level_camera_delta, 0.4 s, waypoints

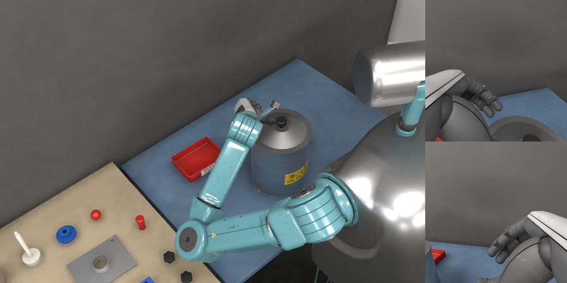R 422 993 1148, -69 64 -34, -57 -19 80, 32, tips 15 23 124, 21 70 126, 4 70 125. L 80 979 976, 58 69 43, 59 0 -80, 48, tips 15 -15 124, 21 -78 125, 4 -79 125. Base. Camera 1283, -5 74 67, 100 6 0

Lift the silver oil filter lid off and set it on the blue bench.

R430500475494473484492t500503500i500498500m500498500 L506508502498502502475t500496500i500505500m500503500 B500500500
